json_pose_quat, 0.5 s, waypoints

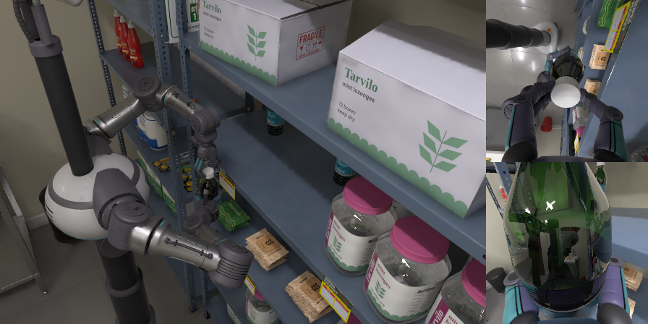R 315 -16 23, 67 74 -7, 74 -67 0, 34, tips 0 -27 95, 8 19 96, -8 19 96. L 300 -31 118, 1 0 -100, 100 5 1, 23, tips 0 17 95, 8 -17 97, -8 -18 96. Camera -101 -824 837, 43 66 -61, 84 -54 1
{"right": {"position": [0.315, -0.016, 0.023], "rotation": [0.275, -0.668, -0.299, -0.623], "gripper": 0.034, "thumb": [0.000, -0.027, 0.095], "index": [0.008, 0.019, 0.096], "middle": [-0.008, 0.019, 0.096]}, "left": {"position": [0.300, -0.031, 0.118], "rotation": [0.003, 0.689, 0.724, 0.001], "gripper": 0.023, "thumb": [0.000, 0.017, 0.095], "index": [0.008, -0.017, 0.097], "middle": [-0.008, -0.018, 0.096]}}

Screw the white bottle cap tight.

{"right": {"position": [0.314, -0.016, 0.023], "rotation": [0.275, -0.669, -0.300, -0.623], "gripper": 0.020, "thumb": [0.000, -0.001, 0.089], "index": [0.008, -0.007, 0.085], "middle": [-0.008, -0.009, 0.083]}, "left": {"position": [0.300, -0.032, 0.118], "rotation": [0.002, 0.862, 0.506, 0.002], "gripper": 0.008, "thumb": [0.000, -0.016, 0.073], "index": [0.008, 0.012, 0.081], "middle": [-0.008, 0.011, 0.082]}}
